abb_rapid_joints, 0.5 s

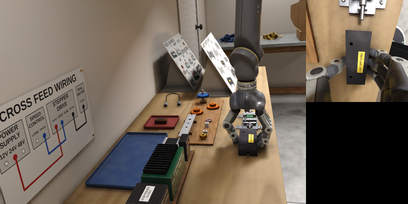R joints -12 39 -2 137 15 5 149, 396 60 26, 0 0 -100, -91 -41 0, 53, tips 0 -39 175, 30 37 178, 0 37 178, -30 37 178. Torso joints 881. Base. Camera -36 990 520, 64 -70 -32, -76 -64 -11
MoveAbsJ [-12.2,39.1,-2.1,137.0,15.1,4.9,149.2], vmax, fine, tool0;
g_MoveTo 53.3;
Set_thumb [0.0,-39.2,175.4];
Set_index [30.3,37.4,178.1];
Set_middle [0.0,37.4,177.7];
Set_ring [-30.3,37.5,178.0];
Set_torso [880.7];
Set_base [0.0,0.0,0.0];

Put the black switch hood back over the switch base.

MoveAbsJ [-14.6,29.9,-6.8,138.6,12.2,14.1,145.9], vmax, fine, tool0;
g_MoveTo 38.9;
Set_thumb [0.0,-28.4,173.5];
Set_index [30.3,31.0,177.1];
Set_middle [0.0,31.1,176.7];
Set_ring [-30.3,31.1,177.0];
Set_base [0.1,0.0,0.0];
